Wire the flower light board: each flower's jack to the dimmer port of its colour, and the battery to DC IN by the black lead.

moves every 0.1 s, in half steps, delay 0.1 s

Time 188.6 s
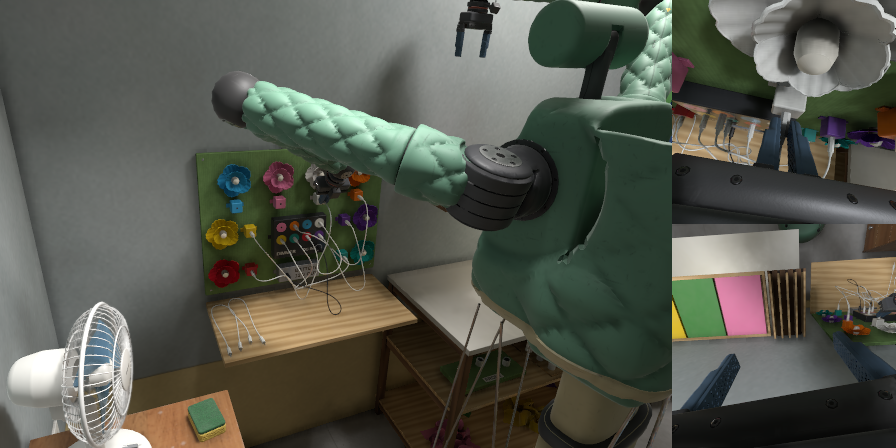C523 R611509643500600500417500445110e727466589 L495635622474578557591500540010e451533494

hold
L500496496
hold
hold
hold
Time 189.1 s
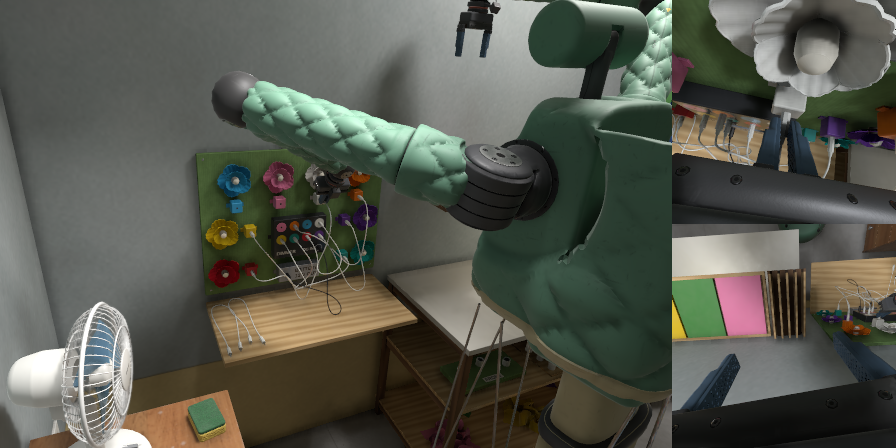C523 R611509643500600500417500445110e727466589 L495635622474578557591500540010e451533494

L500496496500500500512
hold
hold
hold
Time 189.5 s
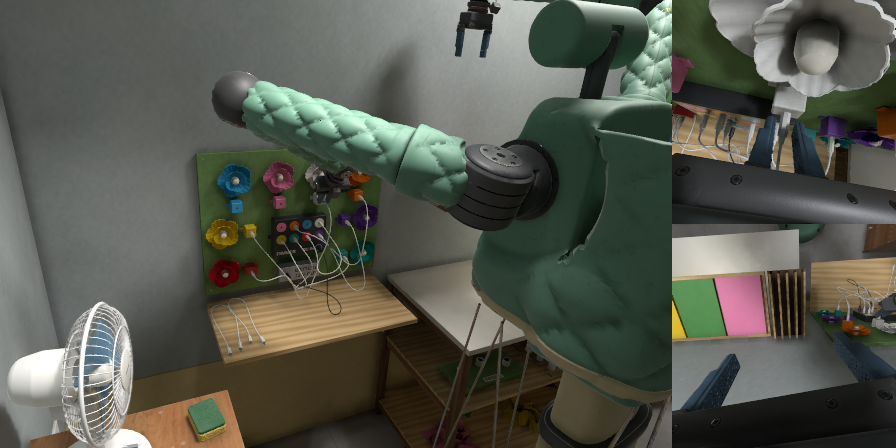C523 R611509643500600500417500445110e727466589 L495635622474578557592500540022e451533494

hold
L503496486
L511492472
L514486449496494498500
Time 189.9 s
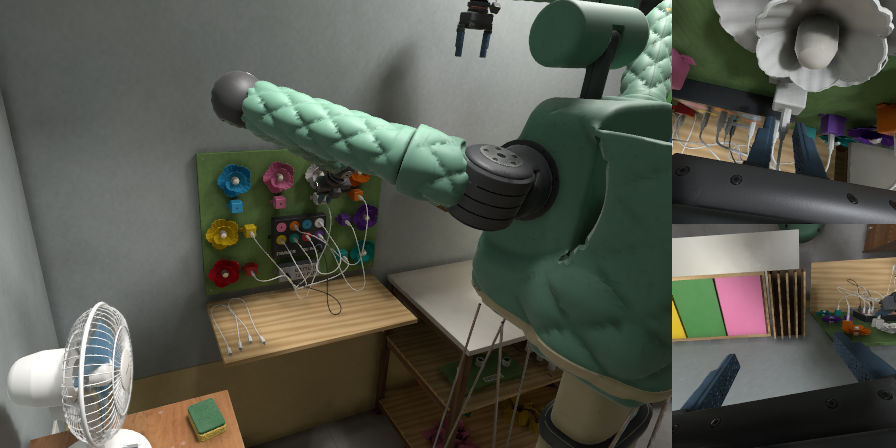C523 R611510643500600500417500445110e727466589 L496634620474578557592500540022e450533493

L517484423493484496504
L512490406487470491500
L500502398479454484500e498492487
L488514403475442480500e498496492
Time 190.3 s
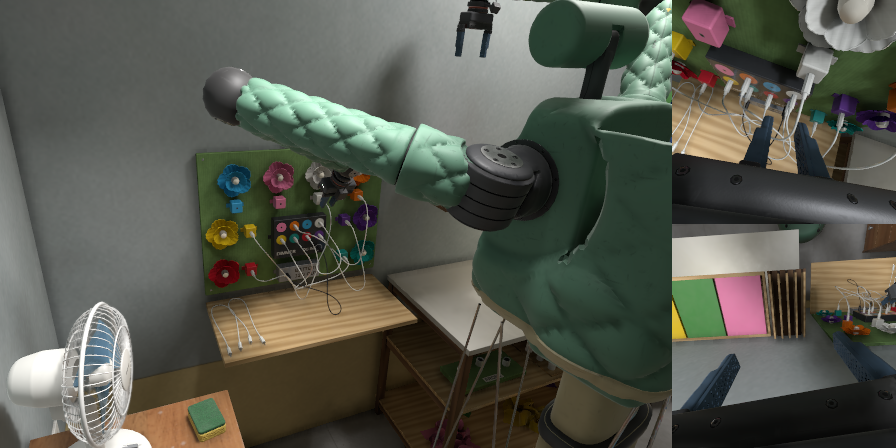C523 R611509642500600500417500445110e727466589 L498632604470583547583499555026e448531487

L478524409474438477500e493510487
L469534413479438475500e486524475
L462538418484438475500
L456544422488436476500
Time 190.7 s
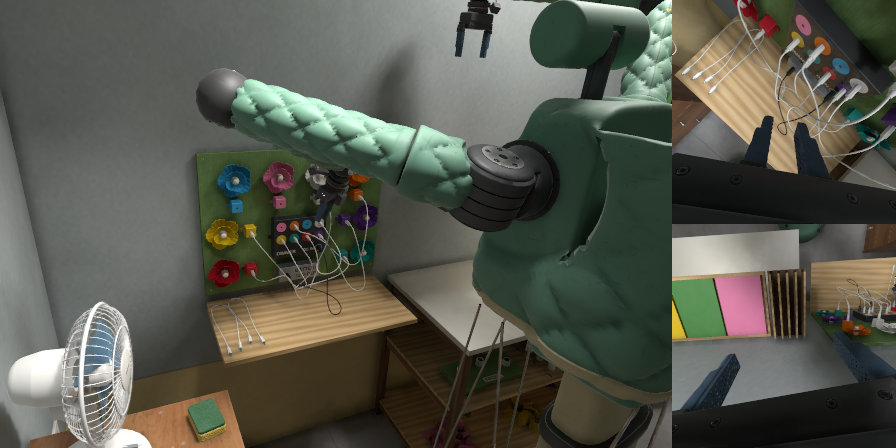C523 R612510643500600500417500445110e727466589 L494637587470593521555499583026e446531481

L455546428492438477500
L451552431495438479500e481546451
L448554436498436483500e485544456
L447556442501438489500e487544457
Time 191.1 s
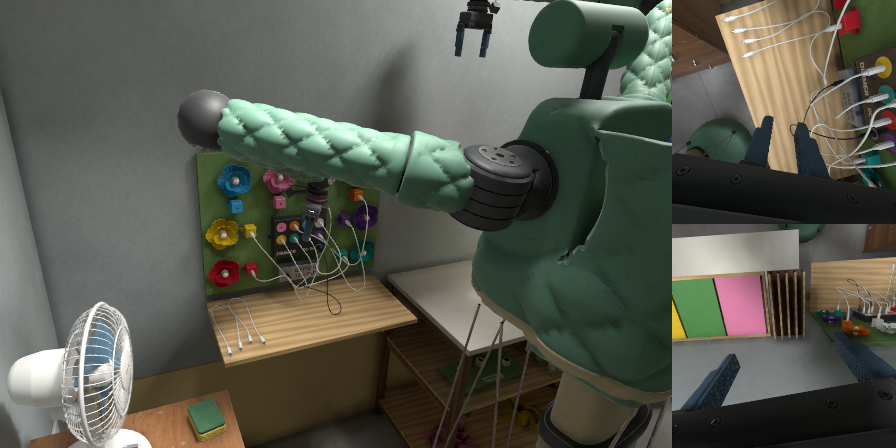C523 R611509642500600500417500445110e727466589 L482650570483599501504500600026e441540468

L446560444501438494500e489546458
L444562447499440497500e491544466
L443566449500438500500e494540477
L442568451497438505500e494556477
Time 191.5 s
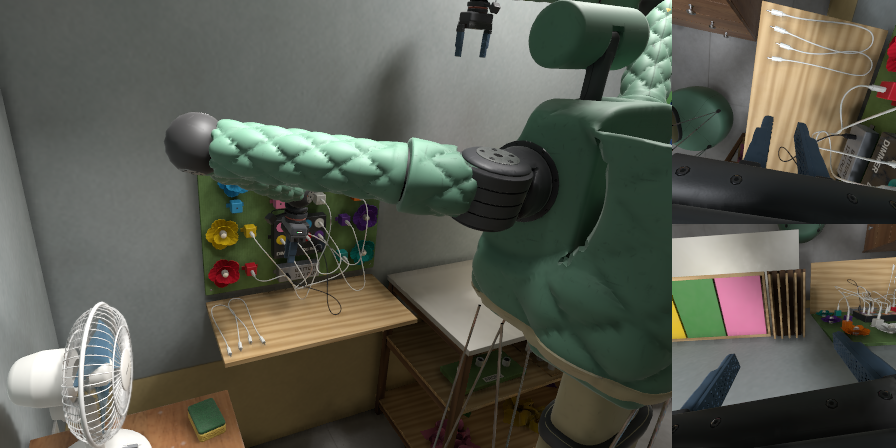C523 R611509642500600500417500445110e727467589 L469664558489599494457500590026e438549456

L444568452495440509500e495566484
L441574453492440511500
L442572455487440511500
L447572460483442511500
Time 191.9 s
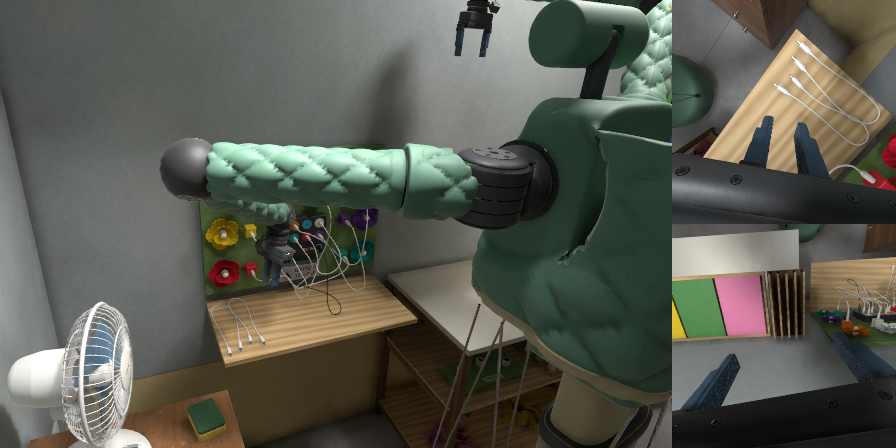C523 R611509642500600500417500445110e727466589 L456680548487598484421500561026e437560451

L449572464480442512500e507538551
L453574466476442510500
L453574468474442506500
L459570471473446504500
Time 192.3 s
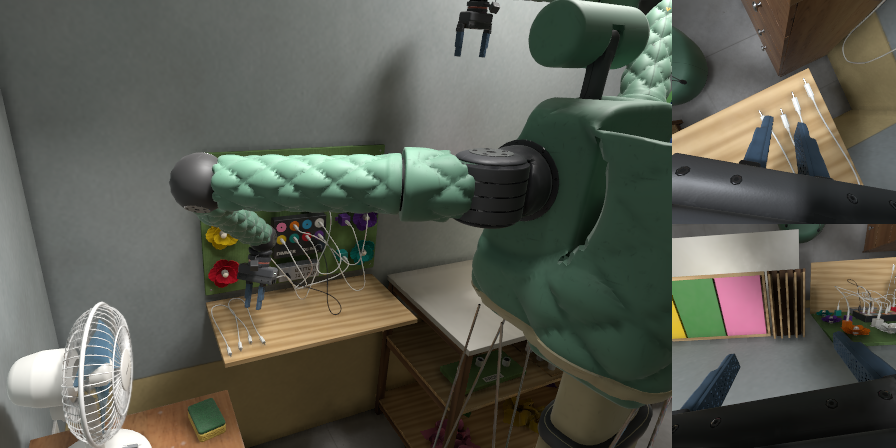C523 R611509643500600500417500445110e727466589 L444697540492592462402500521026e438569458

L464566474474448502500
L473560479475454500500e522562564
L483550486479464498500e524558565
L492536494485472499500
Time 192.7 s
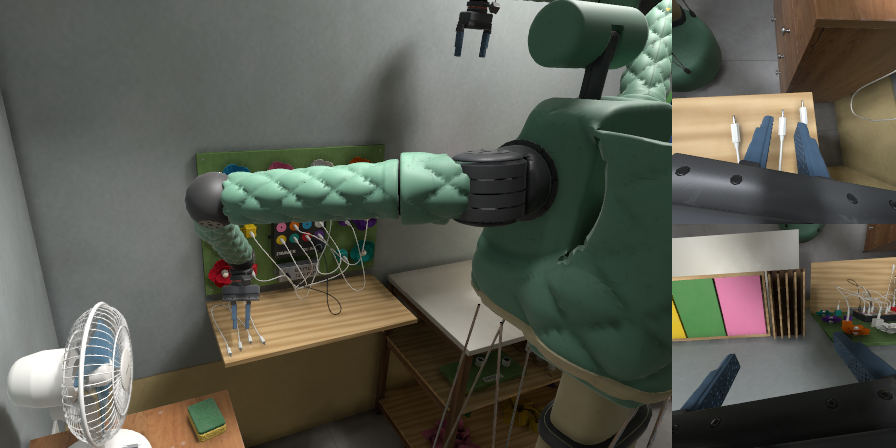C523 R611509642500600500417500445110e727466589 L437711536507584446401500487026e441581468

L498526495489480499500
L500512496
L499502497500498500500
hold
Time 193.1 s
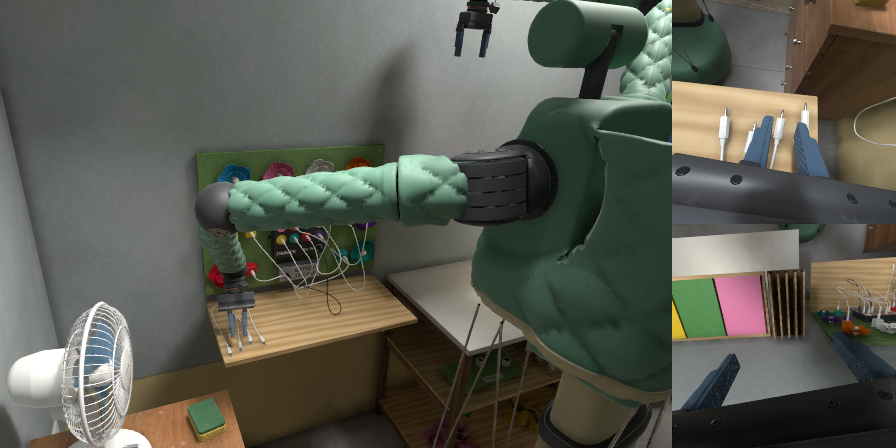C523 R611509642500600500417500445110e727466589 L436717535517579441404500471026e444588474

L503496499500500500500
hold
L502506501
L502518501
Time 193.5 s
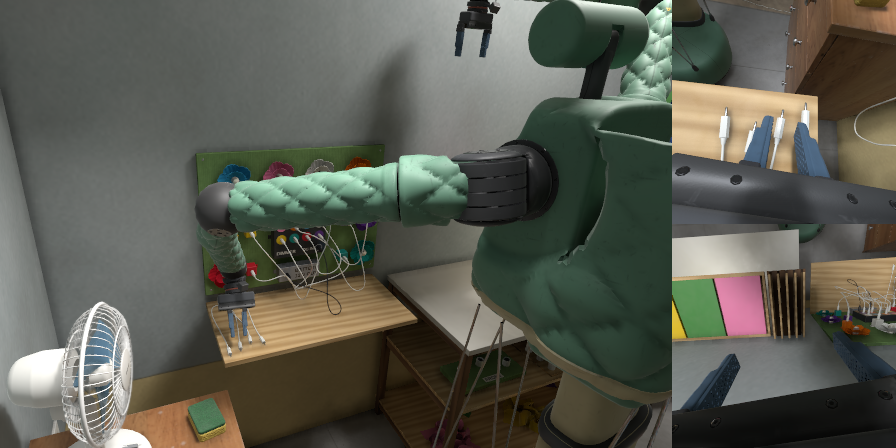C523 R611509642500600500417500445110e727466589 L436717535518579441404500471026e444588474

L504526500
L503528499
L501522498
L502514496
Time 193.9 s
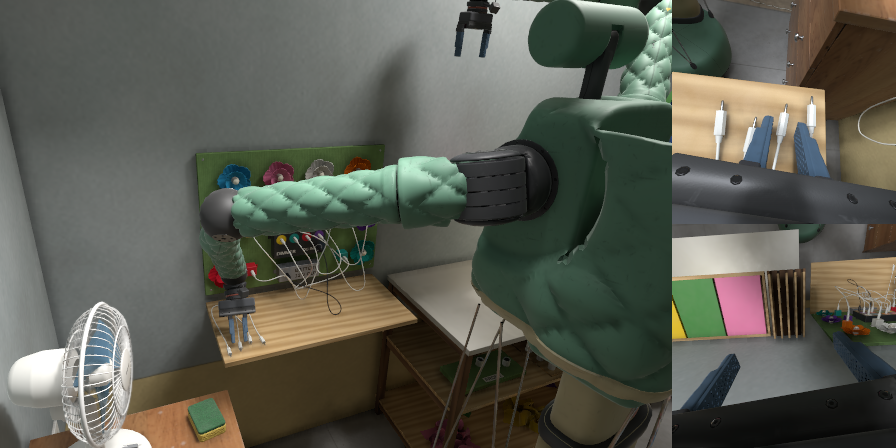C523 R611509643500600500417500445110e727466589 L436724535518579441404500471026e446592476

L501506498
hold
hold
L501496498500500500474
hold
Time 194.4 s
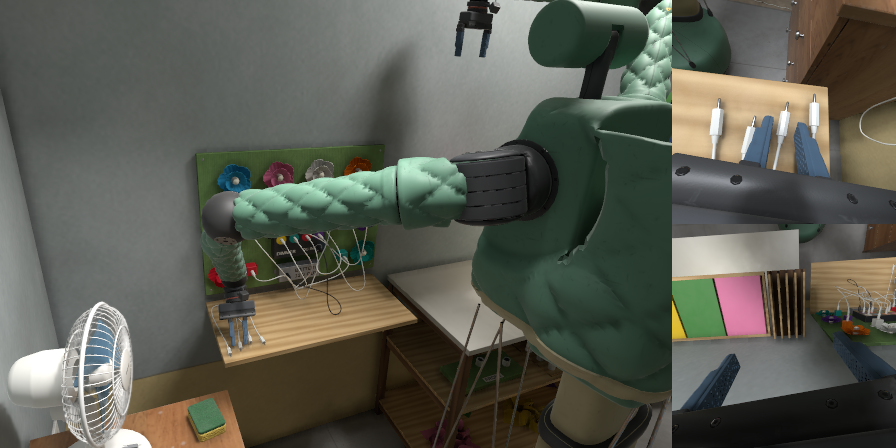C523 R611509642500600500417500445110e727466589 L436726535518579441404500471026e446594477

hold
L503496499
hold
hold
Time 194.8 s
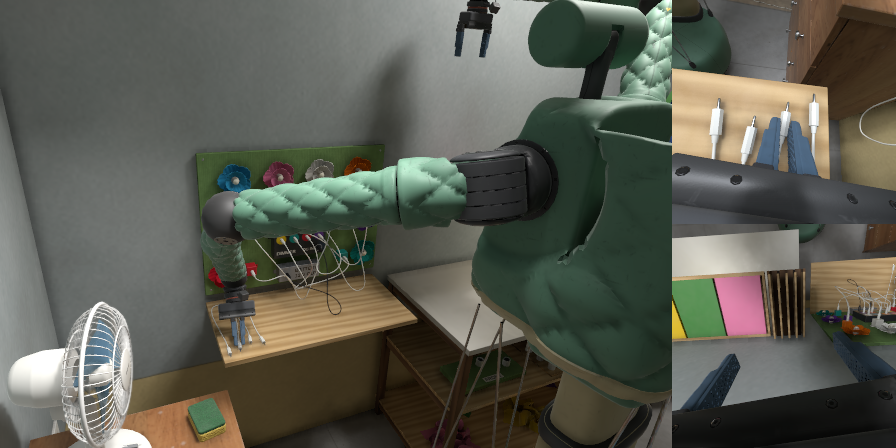C523 R611509642500600500417500445110e727466589 L436726535518579441404500471010e446594477

hold
hold
hold
L503496499e508506523
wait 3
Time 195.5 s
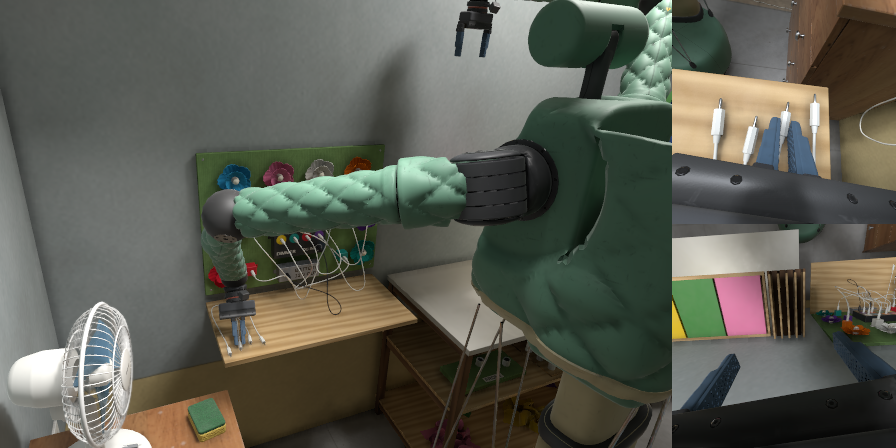C523 R611509642500600500417500445110e727466589 L436725535518579441404500471010e446593477

L501496498
L501494498502502501500
L503486499506510501500
L505474503510520503500
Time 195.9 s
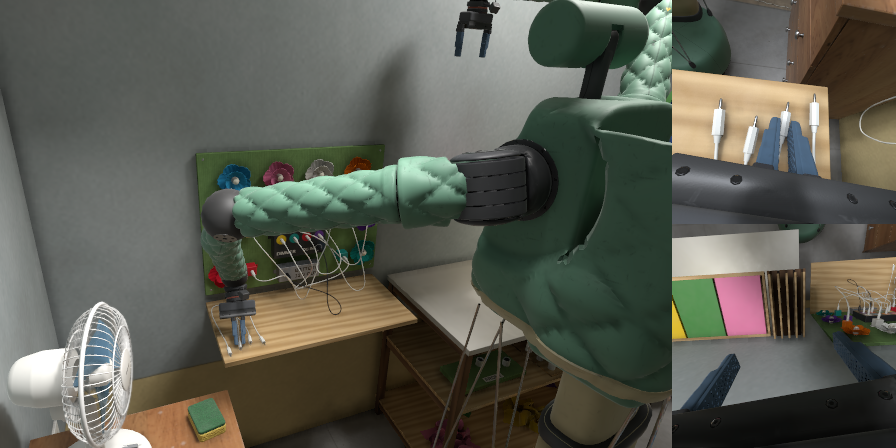C523 R611509642500600500417500445110e727466589 L436725535516580442404500473010e446593477

L508456511519534503500
L510442524526546503500
L516434534530554500500e484446475
L521428541530558498500e486446479
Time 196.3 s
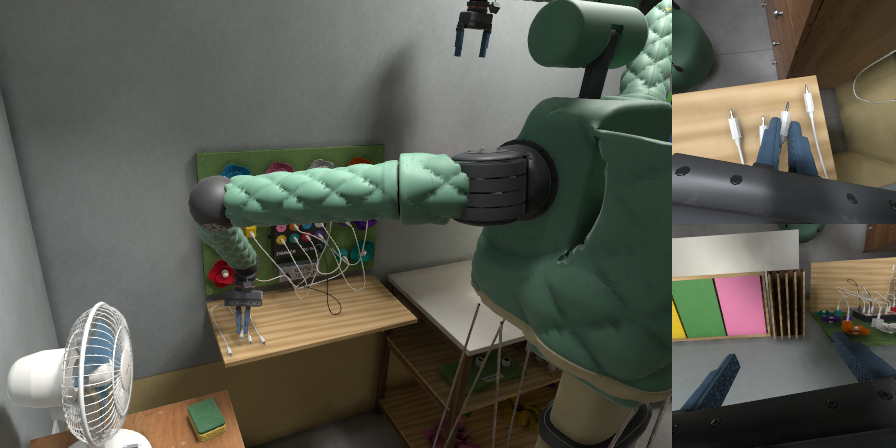C523 R611509642500600500417500445110e727466589 L438717538502587450400500496010e442584470

L525426547531562494500e488454471
L527426551528564490500e492462477
L530432550522564489500e494468481
L530428555520566488500e497470494
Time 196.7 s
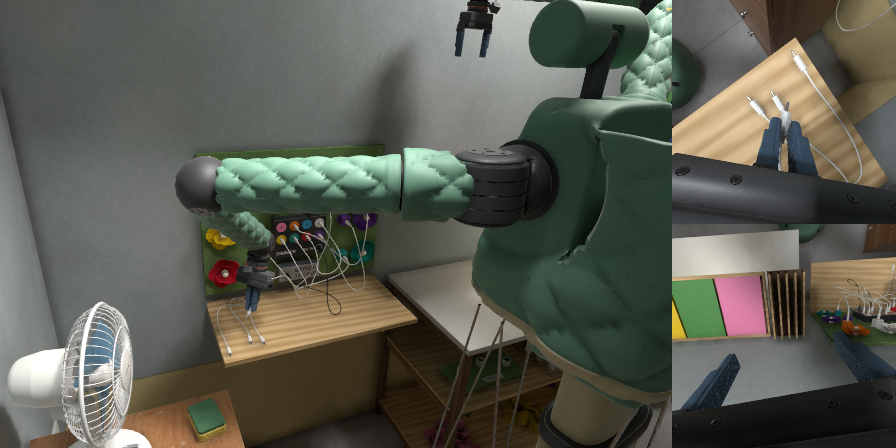C523 R611509642500600500417500445110e727466589 L444700550488597477412500548010e439572462

L531432553516566488500e498476499
L533430552511568488500e500474509
L536432551505568491500
L534434555502568496500
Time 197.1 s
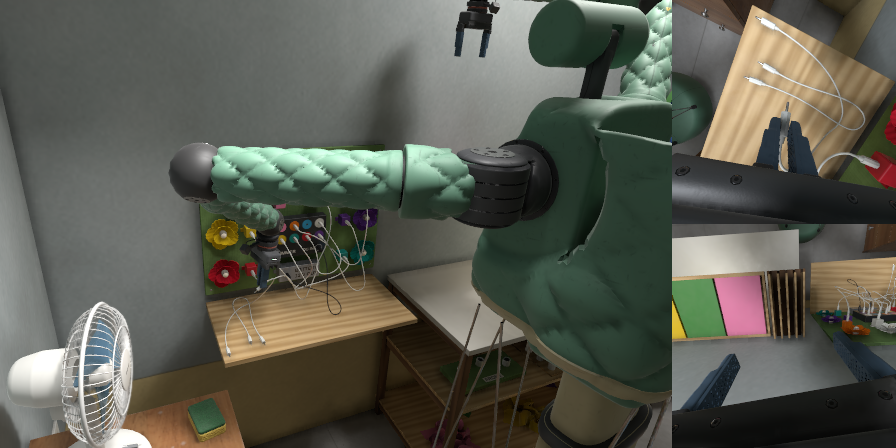C523 R611509642500600500417500445110e727466589 L450685562489599493447500585010e438564459

L535438553500570500500e505474541
L533440552499570506500e508470545
L534444550501570512500e509468550
L531446548502570517500
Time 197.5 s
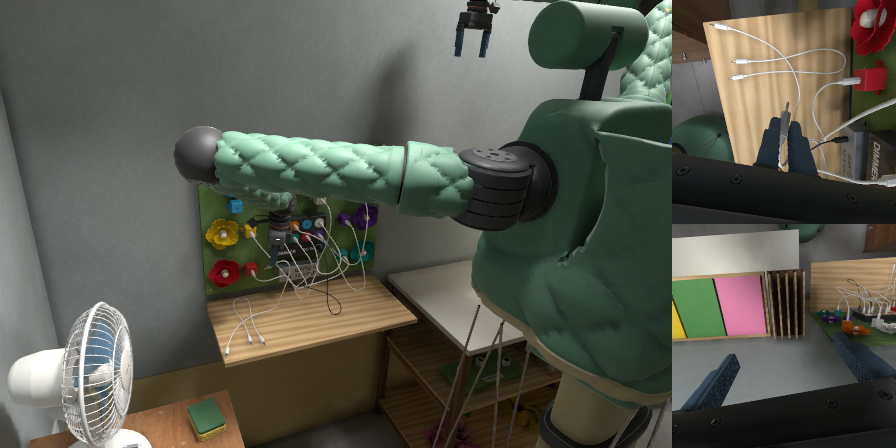C523 R611510643500600500417500445110e727467589 L458672574485599500498500600010e439557465

L528448549505570521500
L527458546507568524500
L522460548513566527500e508480527
L517466548518566526500e504484514
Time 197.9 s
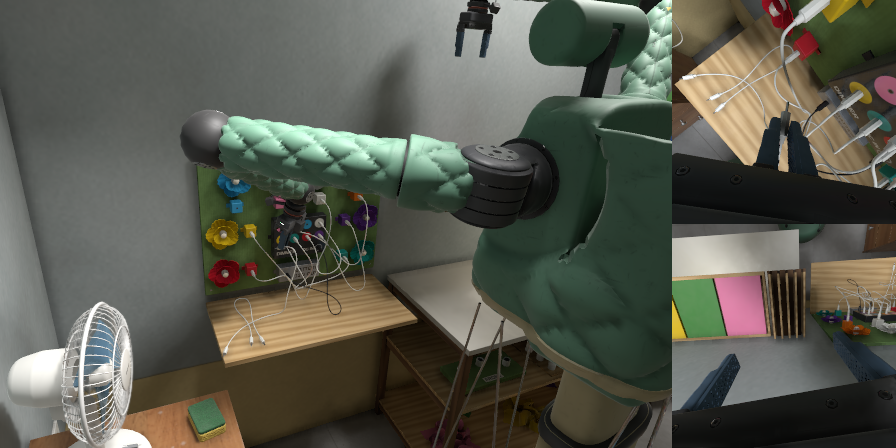C523 R611509643500600500417500445110e727466589 L464662585472595516549500587010e440550471

L511470547523564524500e503494504
L505476546524558522500e498502495
L499486540523548517500
L495490536519538510500
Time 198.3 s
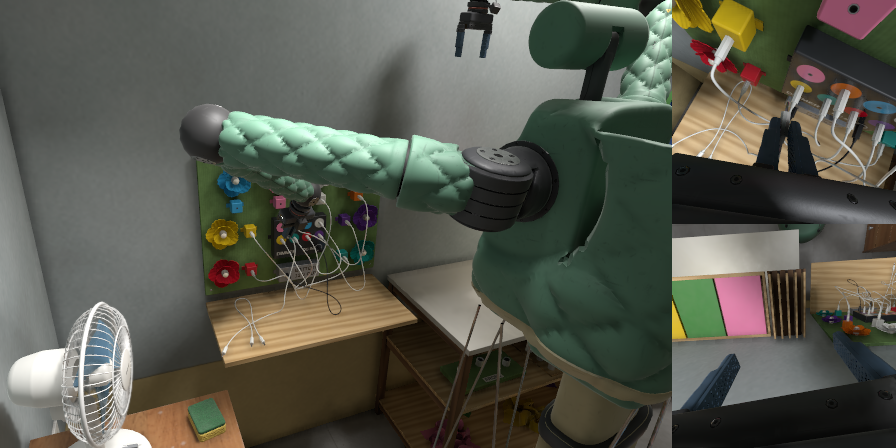C523 R611509643500600500417500445110e727467589 L466657596470584544583501555010e440547470

L493498526512524507500
L492498519509514505500
L495498509
hold
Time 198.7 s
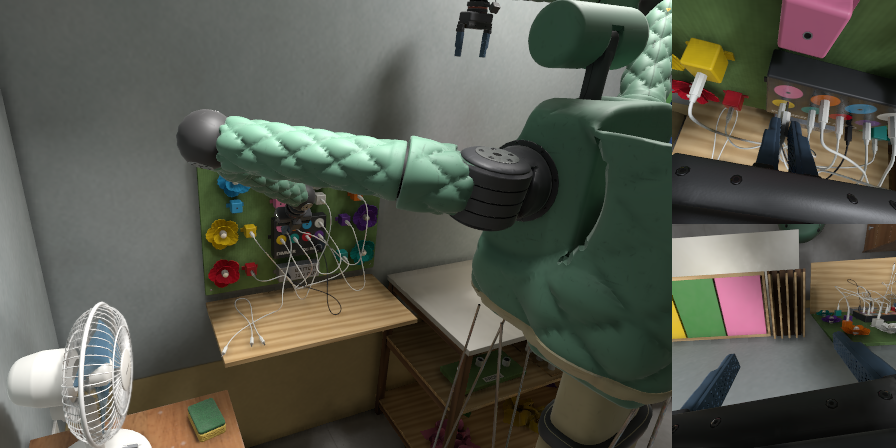C523 R611509643500600500417500445110e727466589 L464656602474579556591501541010e440549468

L502496496500500500500
hold
L501498498
L499498502
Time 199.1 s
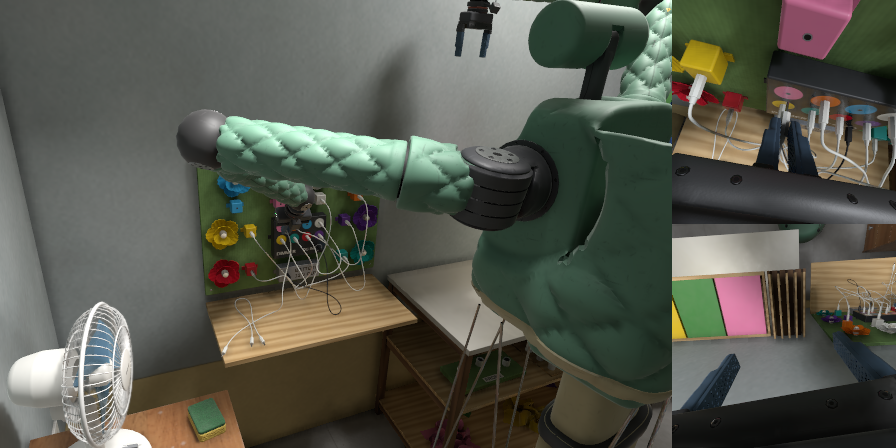C523 R611509642500600500417500445110e727466589 L465656602475579556591501541010e440550467

L497498505499500497500
L496498507
L496496507
L496496507
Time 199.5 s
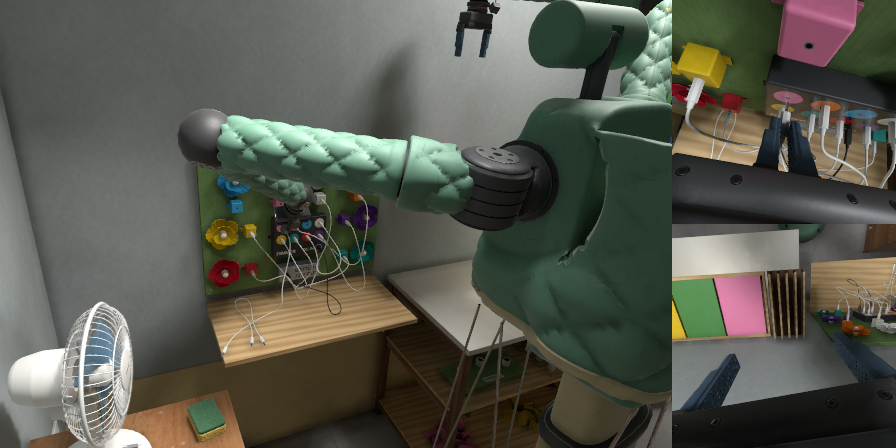C523 R611509643500600500417500445110e727466589 L464656603476579556591500541010e440549468

L497496510
L497498510
L496496512
L495496513
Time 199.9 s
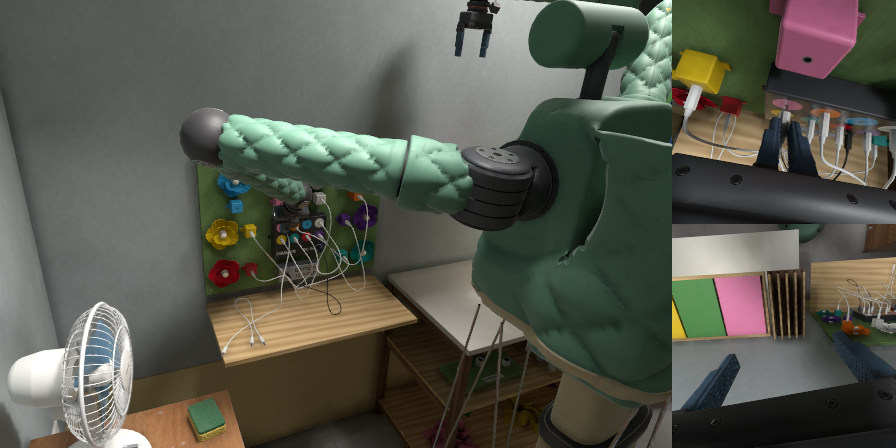C523 R611509642500600500417500445110e727466589 L463656605475580555591500541010e440549470

L494496515
L495496513
L494496515
L493496517
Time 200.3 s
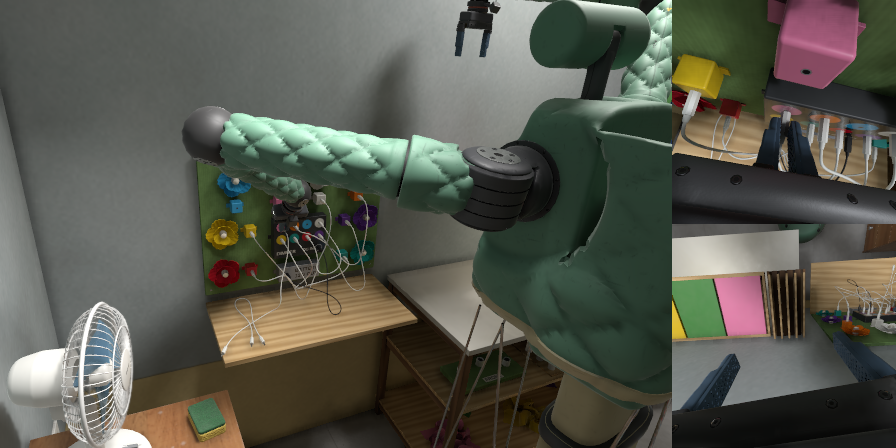C523 R611509642500600500417500445110e727466589 L462656607476580555591500541010e441549472

hold
L495496513
hold
hold
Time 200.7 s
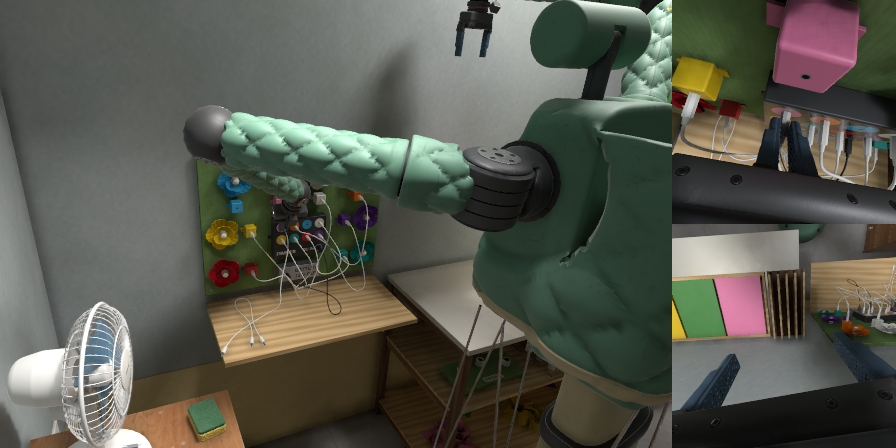C523 R611509642500600500417500445110e726466589 L462656607476580554591500541010e441548473

L500496504
L504496497
L505496496
hold
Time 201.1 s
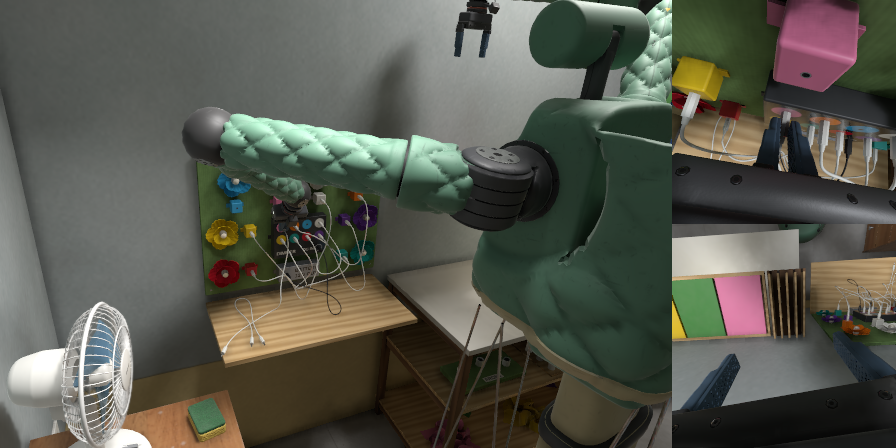C523 R611510643500600500417500445110e726466589 L462656607475580555591500541010e441549472

hold
L503494495500500500500
hold
hold
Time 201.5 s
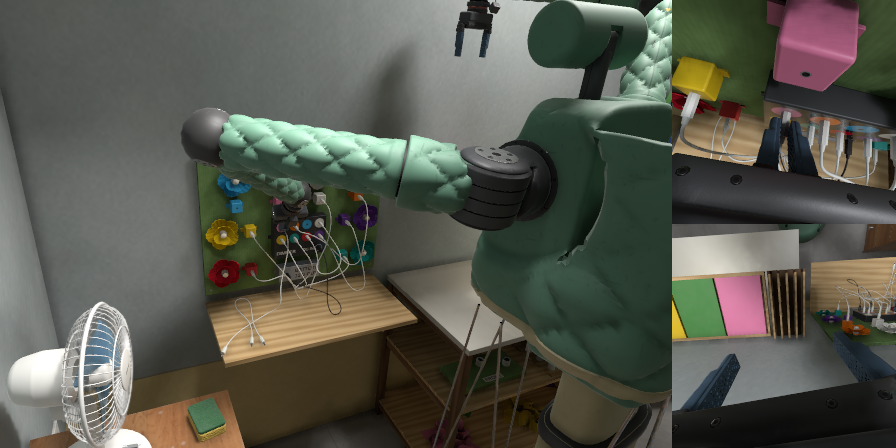C523 R611509643500600500417500445110e727466589 L462657607475579555591500541010e441549472

hold
L503494495500500500512
hold
hold
hold
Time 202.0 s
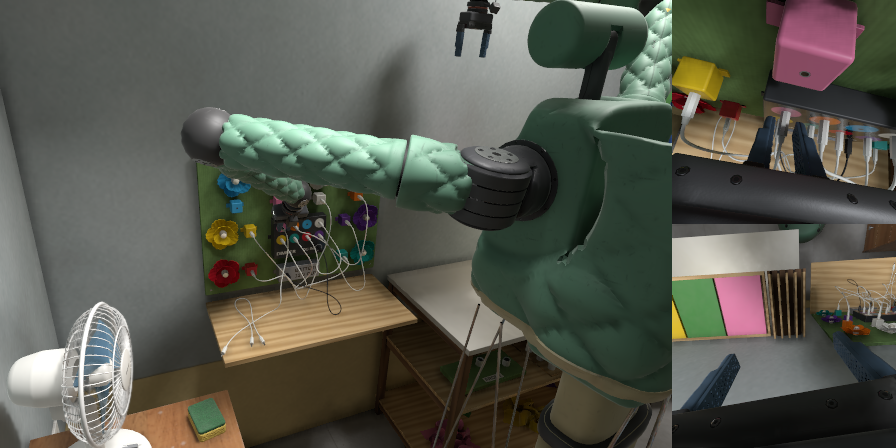C523 R611509643500600500417500445110e727466589 L462656607475579555591500541022e441549472

hold
L507496488
L513490471
L520484445495488497500
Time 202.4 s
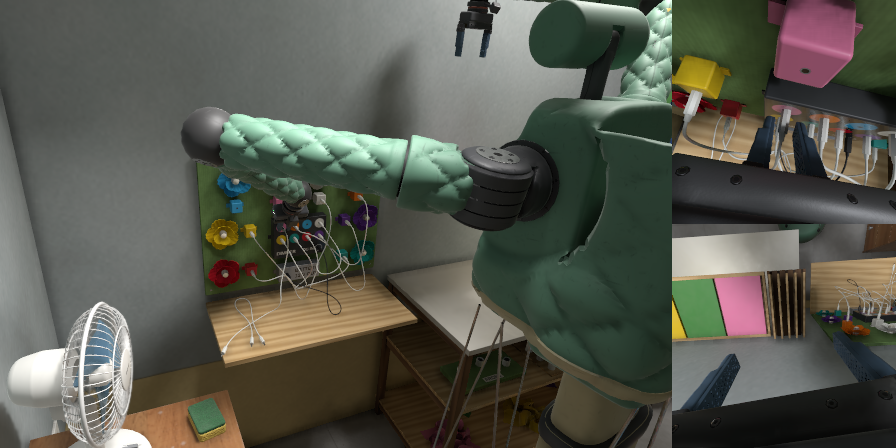C523 R611509643500600500417500445110e727466589 L462656606475579555591500541022e440549471

L528480422486472492500
L528484410479458484500
L524492404473446479500e501482498
L517506409472440476500e502492505
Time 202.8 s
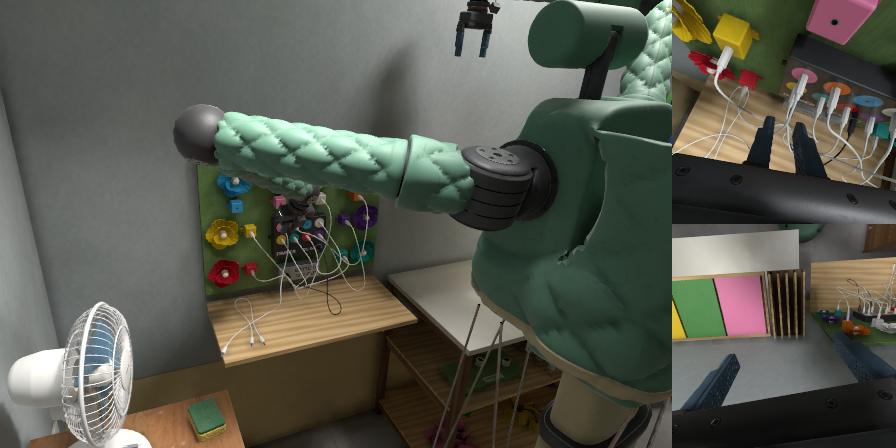C523 R611509642500600500417500445110e727466589 L466653594471584546584500554022e439546464

L509516416476436473500e500506500
L500526423481434472500e498516492
L494532426486432472500
L487540432489430474500
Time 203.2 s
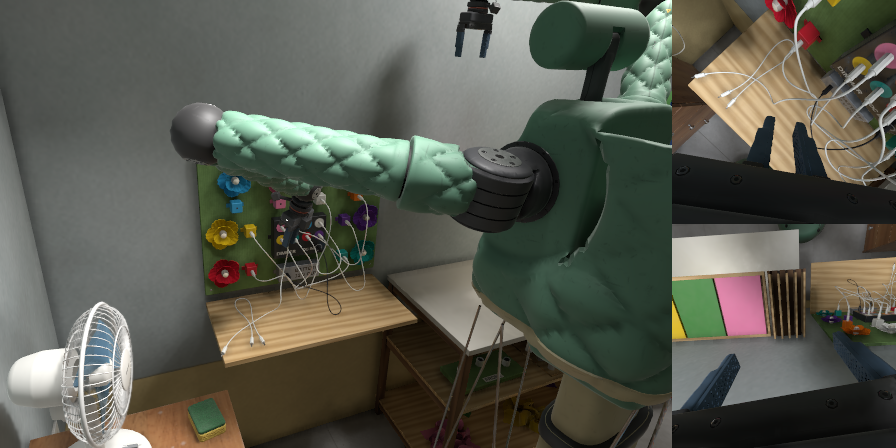C523 R611510643500600500417500445110e727467589 L469656573476596514547499588022e439546460

L484546437494430477500
L482550445500430484500e495538475
L478558447501430489500e497536480
L474564455500430496500e498538492
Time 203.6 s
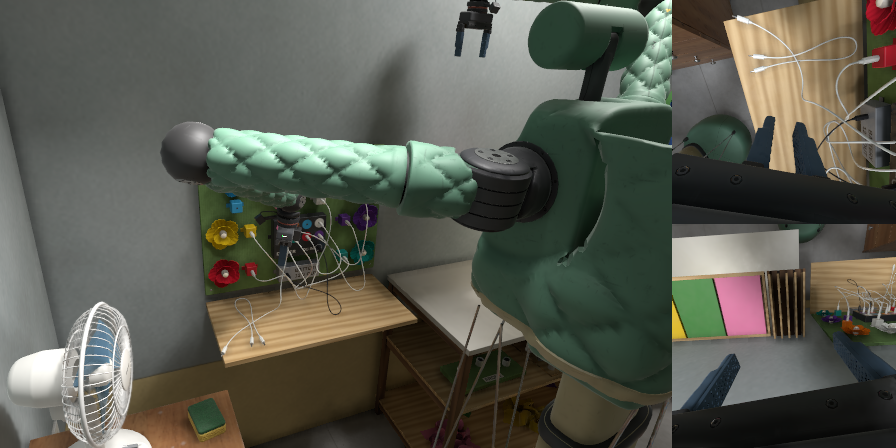C523 R611509642500600500417500445110e727467589 L465667559490599500494499600022e437554451

L472566460498428499500e499536502
L471570464496430507500
L468574467492430511500
L468570471488434514500
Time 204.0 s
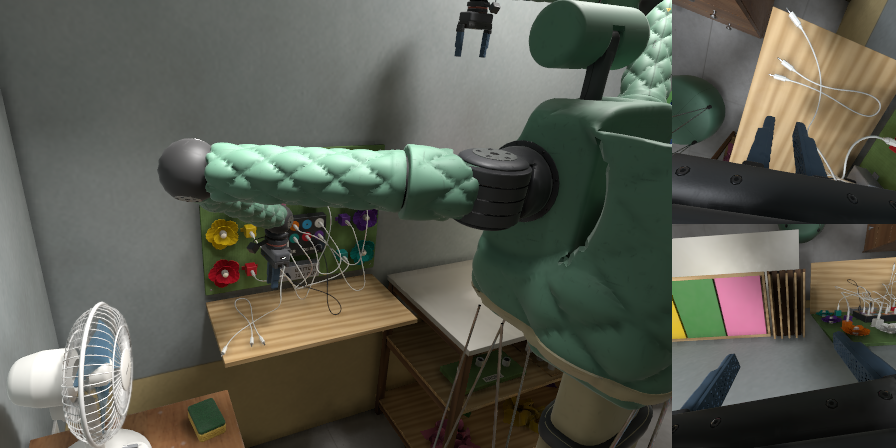C523 R611510642500600500417500445110e727467589 L458682550492599494444500583022e437561449

L469574472483434514500e507540558
L470574475476434515500e511542576
L470572479473436513500e515550585
L473568483471440512500e520558586
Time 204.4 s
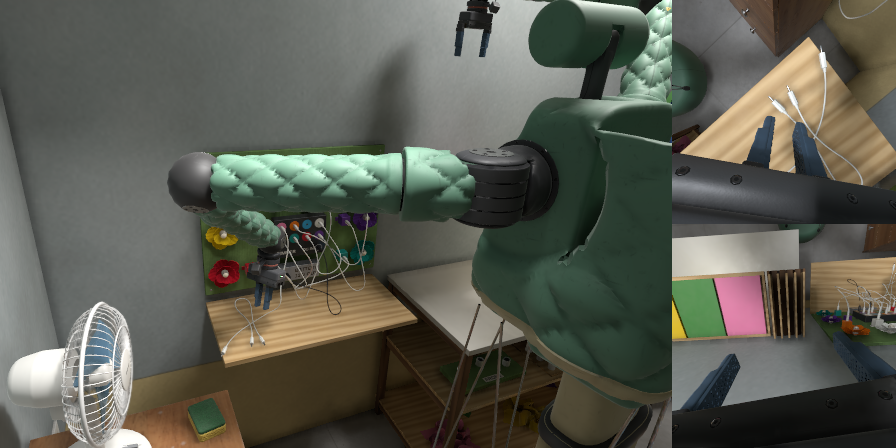C523 R611509642500600500417500445110e727466589 L452697545489597479413501550022e438569458

L477560488470442509500e524560583
L484548491473450504500e525558572
L489536492478462499500e523552558
L495524493484472500500
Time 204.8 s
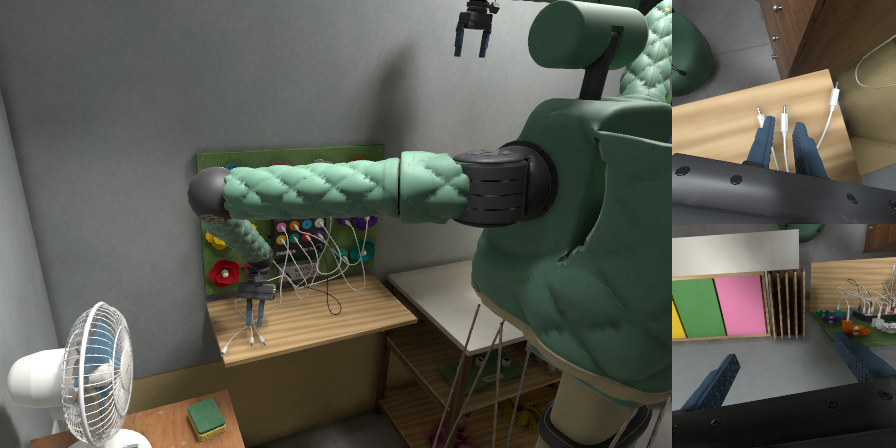C523 R611510643500600500417500445110e727466589 L445713542499588452400500502022e442581472

L498514495488480501500
L501504498496490500500
hold
L501498498500500500500
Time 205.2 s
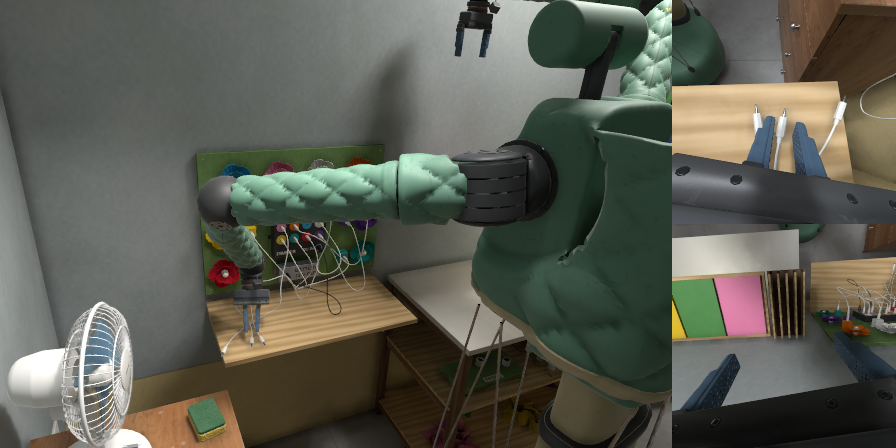C523 R611509642500600500417500445110e727466589 L445718541508583445401500486022e444586477

hold
hold
L498508499
L498520499
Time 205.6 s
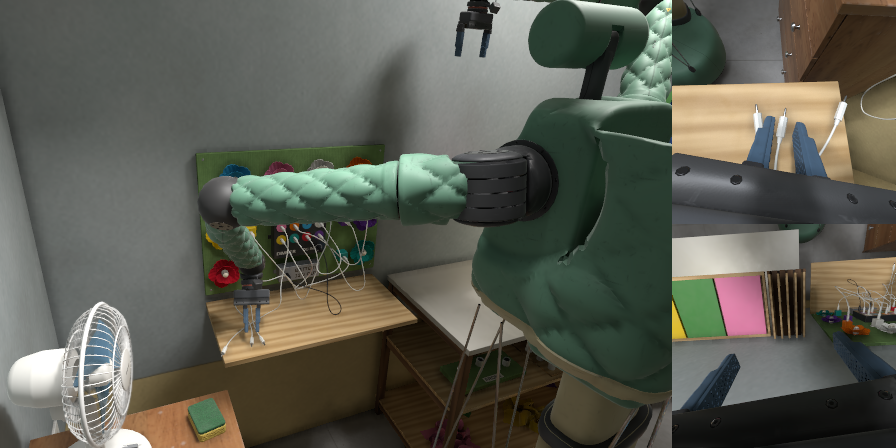C523 R611509642500600500417500445110e727466589 L445718542508583445401500486022e445586478

L501528498
L501528498
L501520498
L502512496
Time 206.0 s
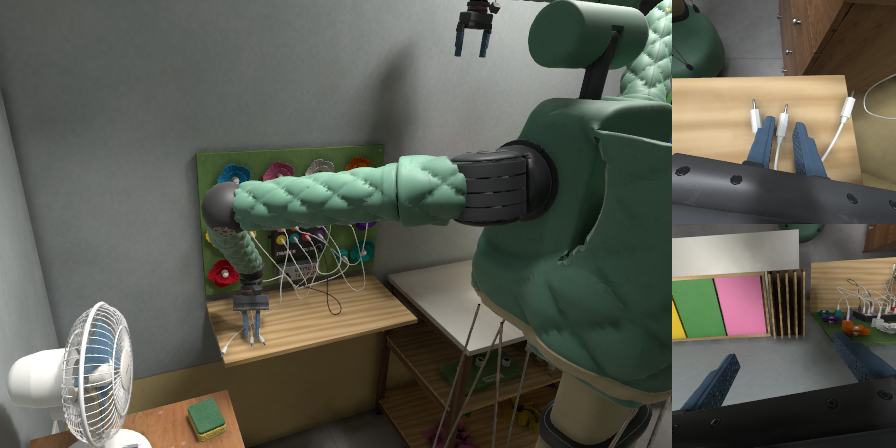C523 R611509643500600500417500445110e727466589 L444724542508583445401500486022e446590479

L501504498
hold
hold
L501496498502500501478
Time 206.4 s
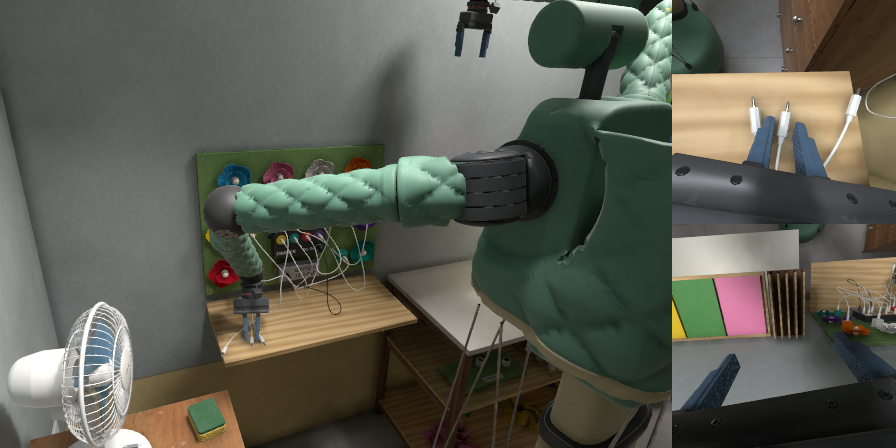C523 R611509642500600500417500445110e727466589 L444726542508583445401500486022e447592480

hold
hold
hold
hold
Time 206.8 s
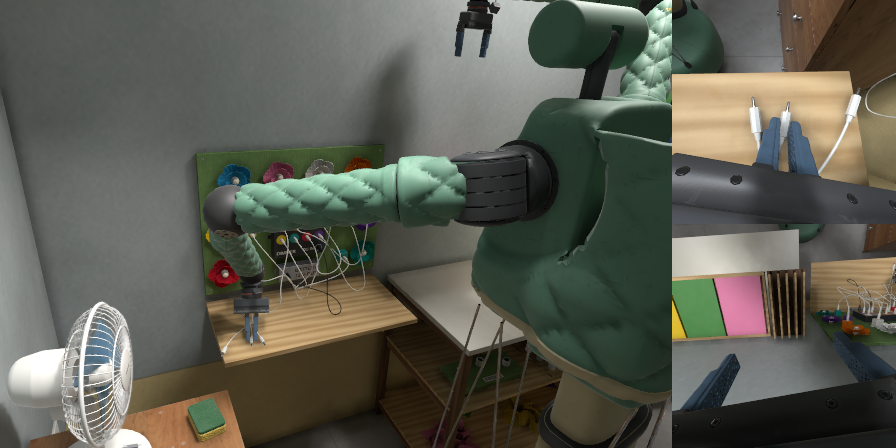C523 R611509642500600500417500445110e727466589 L444726542508583445401500486010e446592479

hold
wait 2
L500488500504506500500
L500478504509516500500e498484508
L499464511518530501500
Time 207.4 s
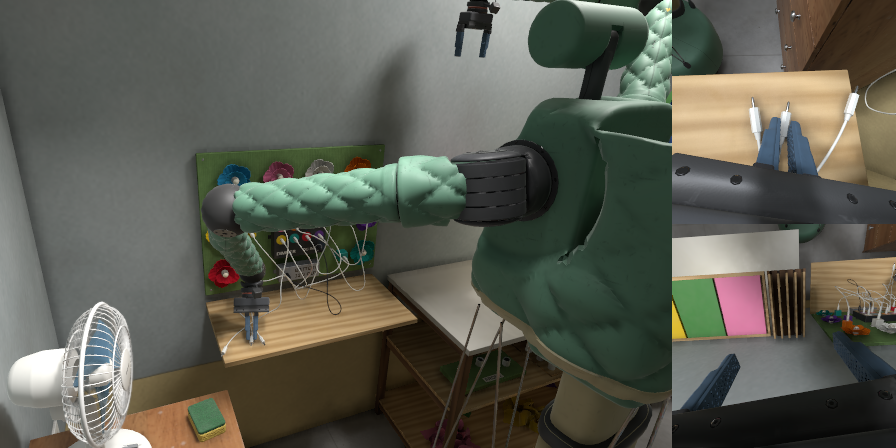C523 R611509643500600500417500445110e727466589 L444724542506585447401500489010e446591479

L499450520525544500500
L495436527530552498500
L494424533532558495500e482450454
L491420534530560491500e484450457
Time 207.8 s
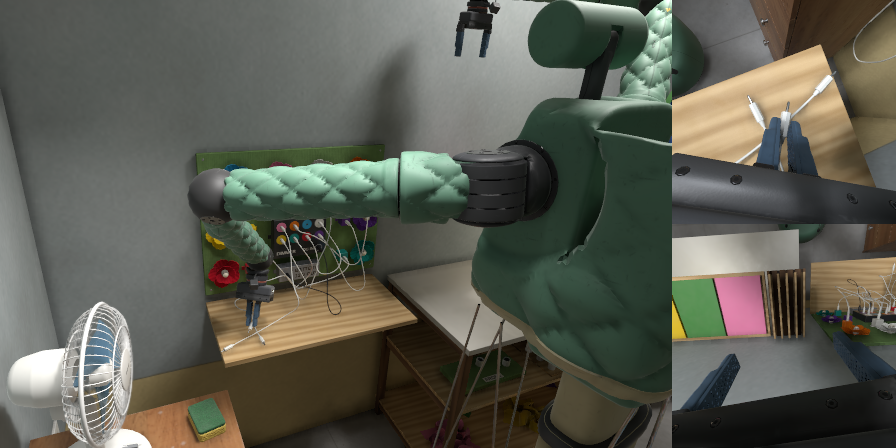C523 R611509643500600500417500445110e727466589 L443715546493592462402500519010e442580471

L491418538527562487500e488458459
L491416538524562485500e490466459
L491416538519562485500e494470469
L490412540515564485500e496470482
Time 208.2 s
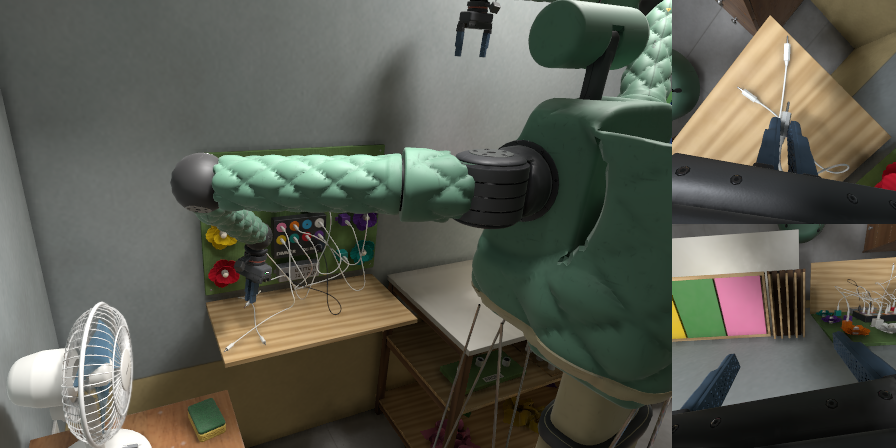C523 R611509642500600500417500445110e727466589 L441695556490599489425500566010e438569459

L490412540509566487500e498472495
Re483498511 L489412537505566491500e500474504
L490414536502566496500e500474516
L491416534500566500500e502474522
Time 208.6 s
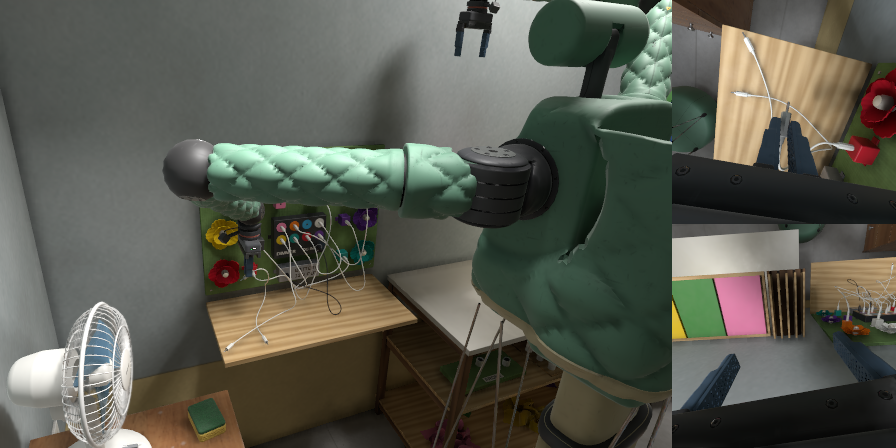C523 R611509642500600500417500445110e727466589 L438677564496600498466500594010e437561453

L491416534499566506500e503470524
L488416535501568512500e503468520
L489422533502568517500e503472520
L489426528507568522500e502470508
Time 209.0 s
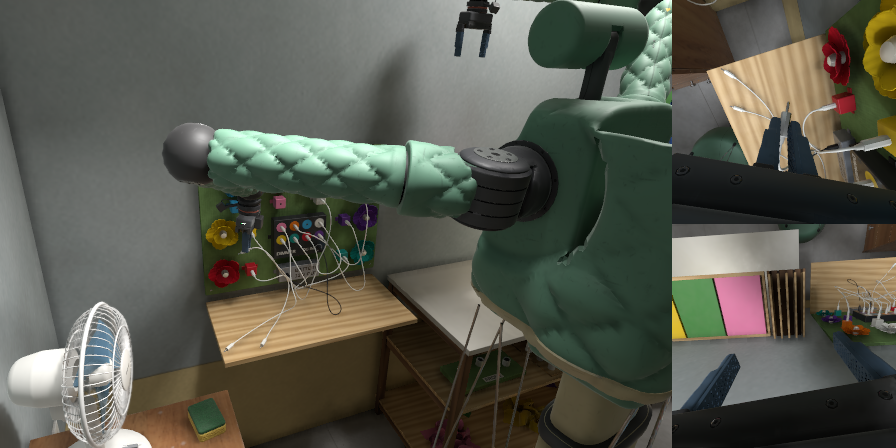C523 R611509642500600500417500445110e727466589 L435659572490599502516500599010e437554454

L489430528509566525500
L488434527514566525500
L488438527518564526500
L488448523523560526500
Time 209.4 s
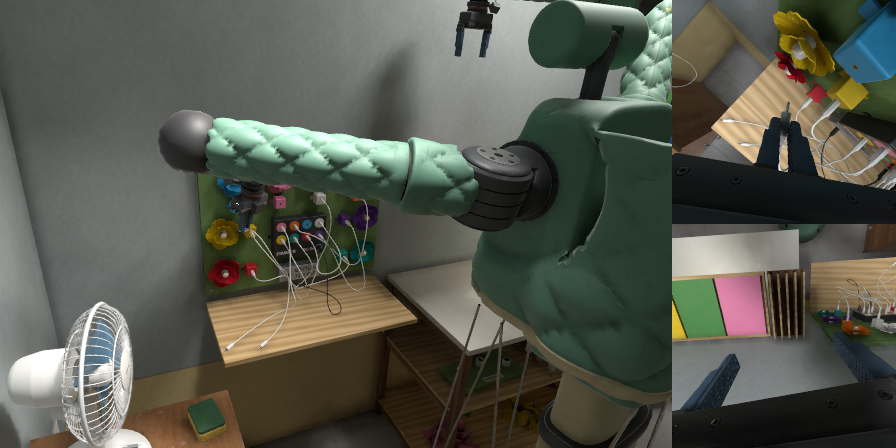C523 R611509642500600500417500445110e727466589 L433645579476595519562500578010e437547450

L489456521524556522500e499500468
L491466518523548517500e499504468
L494476515519536510500e499510477
L494484515514524508500e499508497
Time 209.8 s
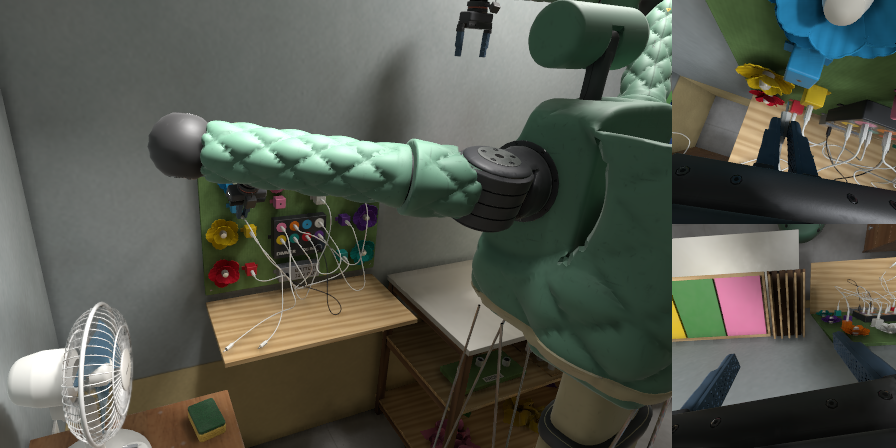C523 R611509642500600500417500445110e727466589 L430636584475586544588500548010e437547440

L495488513507512504500
L498494508
hold
L504496500500500500500
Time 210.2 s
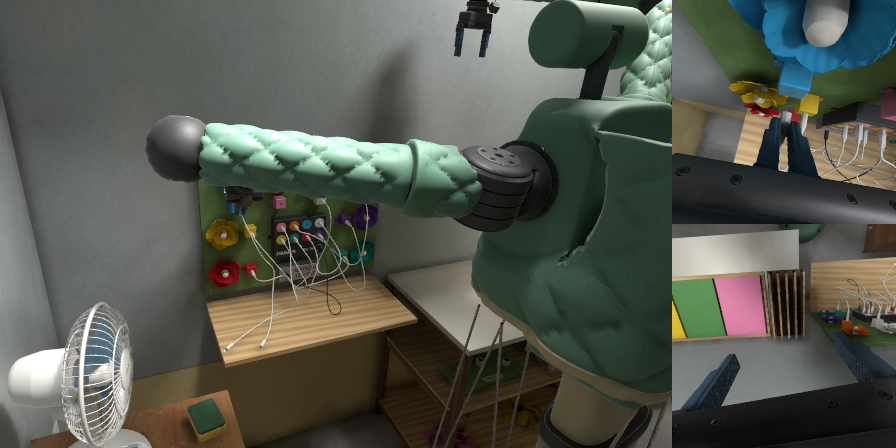C523 R611509642500600500417500445110e727466589 L429635586477583551591500541010e437547438

hold
hold
L502496501502498501500
L500496504
